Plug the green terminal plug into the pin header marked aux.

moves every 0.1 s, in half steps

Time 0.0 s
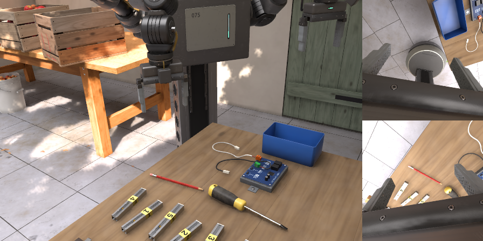C526 R483590457500600500596500527110e437505495 L600560486500600500404500473110e617486548

R500500500500500500460
R515502496498488501460
R538506490497468502460
R566512481495444504460
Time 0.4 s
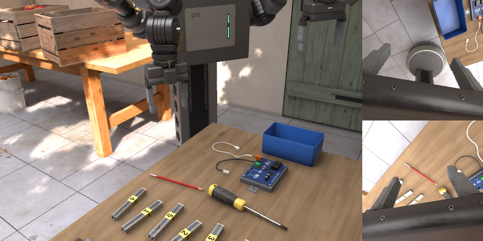C526 R487591456499600499592501540079e440505495 L600560486500600500404500473110e617486548

R588518476495426507460
R600522472495416507468e613500487
R604524471493412508500e618504491
R602526470495412509500e613520492
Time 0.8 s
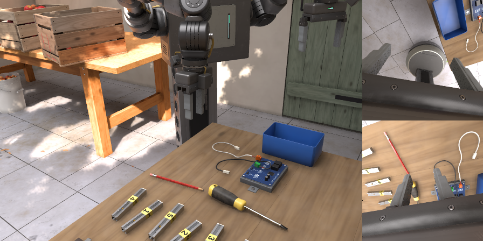C526 R506595451496600494556507582039e460505492 L600560486500600500404500473110e617486548

R600530472496412511500e612534493
R599534470496412511500e613542497
R599538470496412514500e613548505
R596544473496414514500e614556509
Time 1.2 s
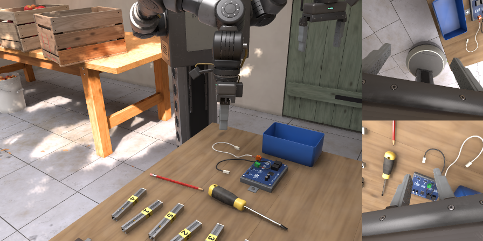C526 R525602445493599489501511599039e482513491 L600560486500600500404500473110e617486548

R594550474497414515500e616568515
R587560474498412517500e613582520
R578570476499412518500e608596527
R558578482500426516500e587600526
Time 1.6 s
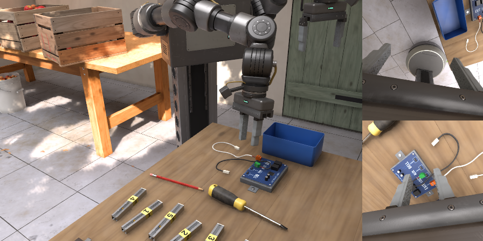C526 R542614440490598484445508583039e505528495 L600560486500600500404500473110e617486548

R537576489499448511500e558590518
R517558492498472507500e531560511
Re512524506
hold
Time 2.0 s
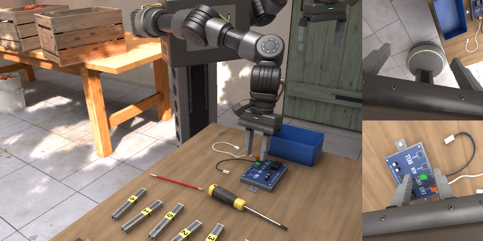C526 R545623439488598482431505572039e513541498 L600560486500600500404500473110e617486548

R500498500
R500500500500500500500
hold
hold
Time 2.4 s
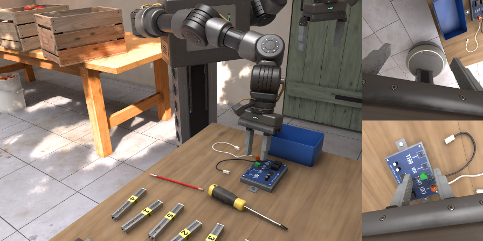C526 R545623439489598482431505572039e513541498 L600560486500600500404500473110e617486548

R499516498499498498480
R500530497498496497500
R499536496
R499526496e502528499
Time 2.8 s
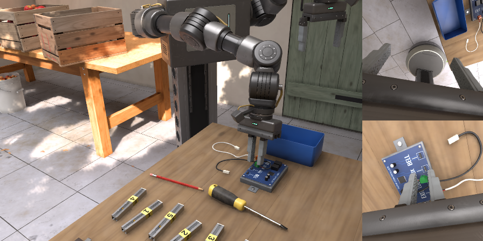C526 R545628438490598480429507570019e512543497 L600560486500600500404500473110e617486548

R499516498
R502508503
hold
hold
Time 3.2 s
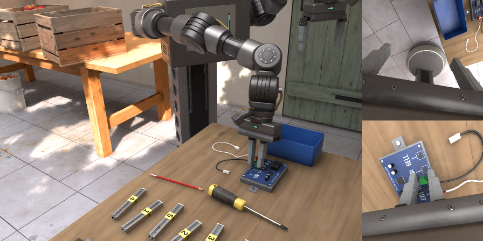C526 R545630439490598480429507570019e512546497 L600560486500600500404500473110e617486548

R500500500
hold
hold
R500500500500500500495
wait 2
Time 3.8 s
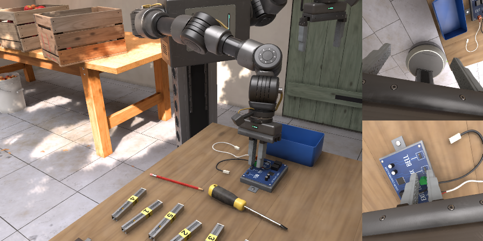C526 R545630439490598480429507570016e512546498 L600560486500600500404500473110e617486548

R500500500500500500495
hold
R500500500500500500495
R500494500
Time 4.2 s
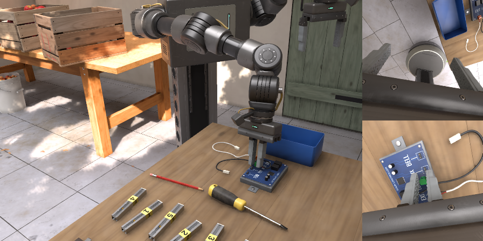C526 R545630438490598480429507570015e512546498 L600560486500600500404500473110e617486548

R500480500
R492472503500500500505
R480474511
R474484515506484498500
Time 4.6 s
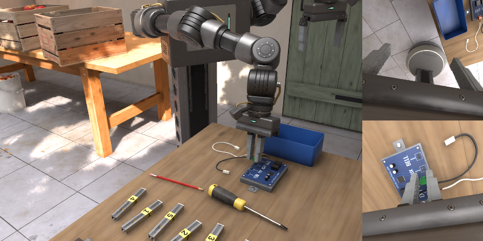C526 R543626440490598480429507570014e509541496 L600560486500600500404500473110e617486548

R482494512512454493500
R488500507518430488500
R494504505519418485500
R494504505516416482500e437494476
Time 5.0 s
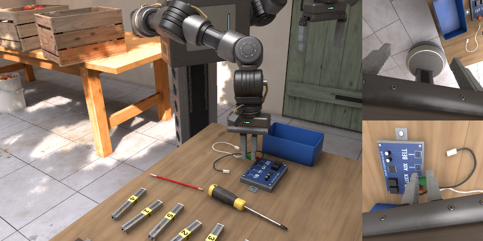C526 R541626441505599490406508532014e496536490 L600560486500600500404500473110e617486548

R495504507512416480500e439500477
R495504507509418475500
R496504508504418473500
R495504509500418472500
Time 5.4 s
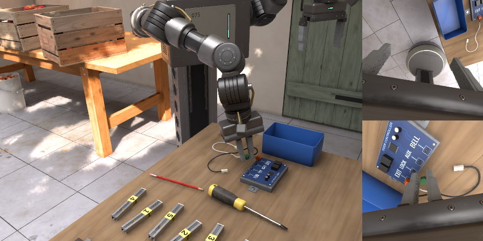C526 R540626443522597503405522479014e485536486 L600560486500600500404500473110e617486548

R496504511498418471500e452514487
R496506511495422468500
R496506511493422465500
R493506511487424462500
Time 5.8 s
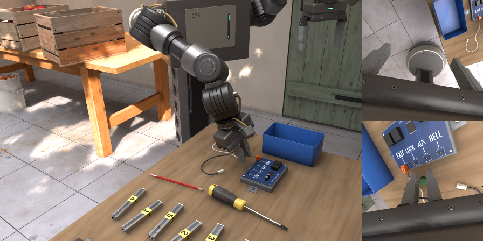C526 R540628445538591515436538434014e476539484 L600560486500600500404500473110e617486548

R495506509485426458500
R495508509482428458500
R493508511480430455500
R493508511476432453500
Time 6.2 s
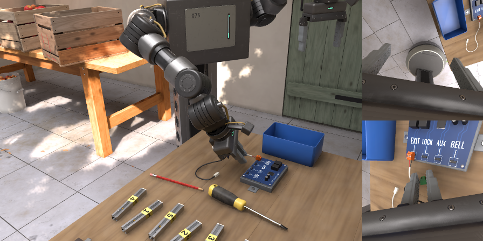C526 R538629447553581526486539409014e468543482 L600560486500600500404500473110e617486548

R493508511473434450500
R495510509472436448500
R493512508471440447500
R493512508470448450500
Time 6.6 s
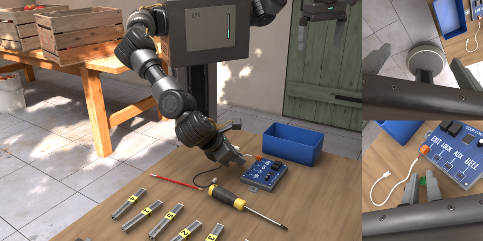C526 R537631448565566537536517408014e464552482 L600560486500600500404500473110e617486548

R494512505475460459500
R498510504482474471500
R500506503
hold
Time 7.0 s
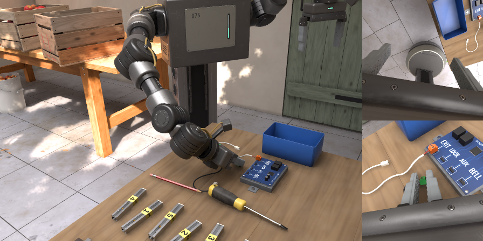C526 R537633449570559541551500414014e462560483 L600560486500600500404500473110e617486548

R500498500500500500500
hold
hold
hold
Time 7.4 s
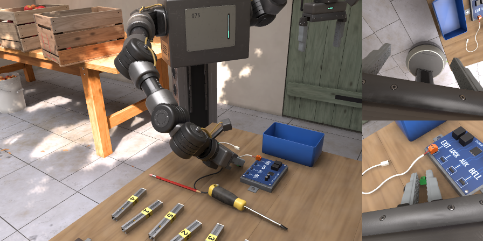C526 R536633449570559541551500414014e462560483 L600560486500600500404500473110e617486548

hold
hold
hold
hold
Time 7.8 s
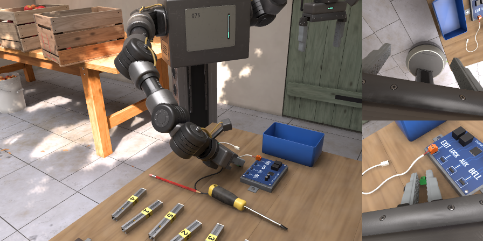C526 R537633449570559541551500414014e462560483 L600560486500600500404500473110e617486548

hold
R498506497500500500509
R493510495
R491512495
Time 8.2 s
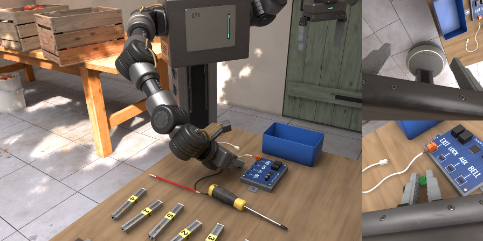C526 R536633448570559541551500414015e463561483 L600560486500600500404500473110e617486548

R489510496
R489510496
R490508497498500504500 L500500500
R494506499491500517500
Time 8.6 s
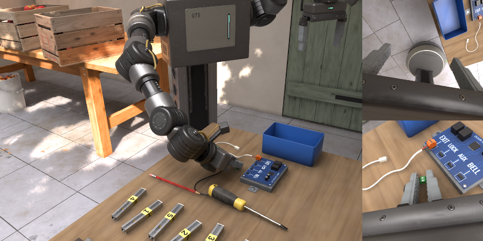C526 R535634448569560541551499414015e463563483 L600560487500600500404500473110e617486548

R496508498482500535500
R497510500475500545500e536412494
R497510500472500548500e544418501
R497510500470500549500e551428503
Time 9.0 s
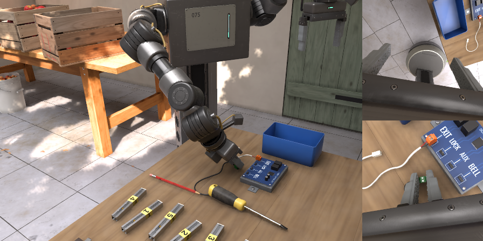C526 R535635448549582529551499414015e468548482 L600560487500600500404500473110e617486548

R497510500473500550500e562444507
R497510500472500548500e571460515
R497510500473500547500e575472517
R498510501473500547500e580484521
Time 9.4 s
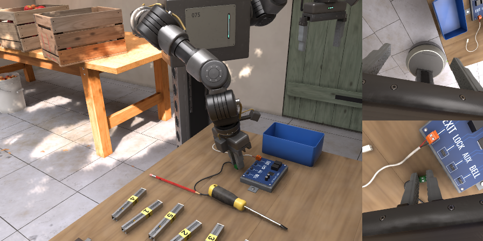C526 R535635448521597512551500414015e481538485 L600560487500600500404500473110e617486548

R498510501473500547500e591498528
R501510502473500547500e593510531
R501508502474500544500e590522533
R501506502482500529500
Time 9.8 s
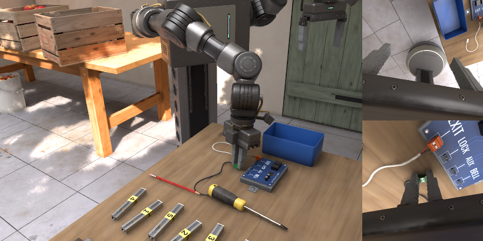C526 R535636448490599494551500414015e498539490 L600560487500600500404500473110e617486548

hold
hold
hold
R501506502502500499490
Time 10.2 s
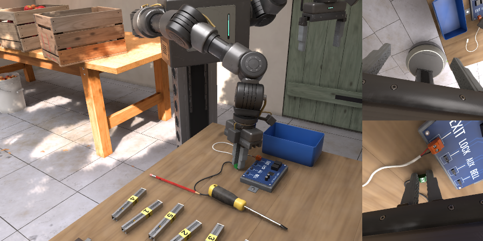C526 R535636448488599493551500414015e502540492 L600560487500600500404500473110e617486548

R501504502
R501490502502498499500
R502474503502494496500e485490494
R506452498504480492500e474480490
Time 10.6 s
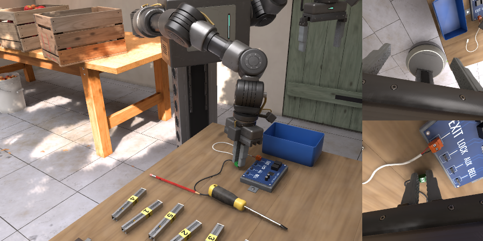C526 R535633448489599493554500416014e501539491 L600560486500600500404500473110e617486548

R511442491508464488500e473472491
R523454474510454484500e500482503
R535474460510454484500e526508510
R536496459507464487500e541532513
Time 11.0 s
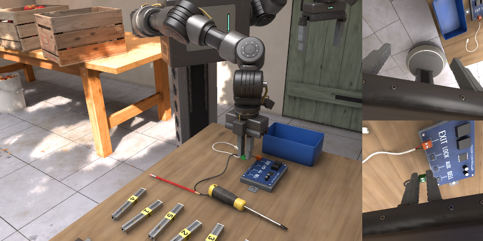C526 R540625443500600498575499434014e500536491 L600560486500600500404500473110e617486548

R528510468504478492500e540534515
R516514482499490496500e522526508
R505512493499496498500e509518505
Re500508500
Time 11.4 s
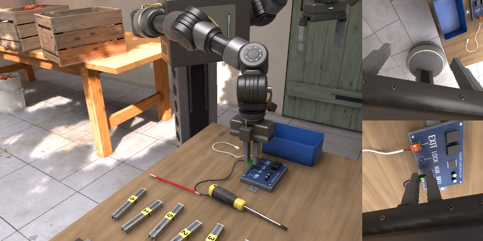C526 R542628439503600499580497440014e505542493 L600560486500600500404500473110e618486548

hold
hold
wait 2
R501502502
hold
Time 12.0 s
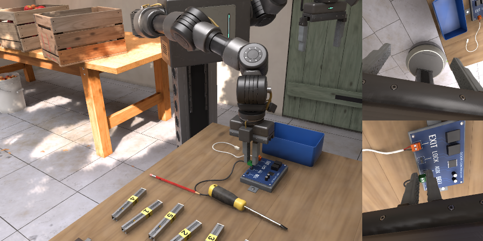C526 R542628439503600499580497440014e505542493 L600560486500600500404500473110e617486548

R503504500
R503504500
R501506502
R500506500
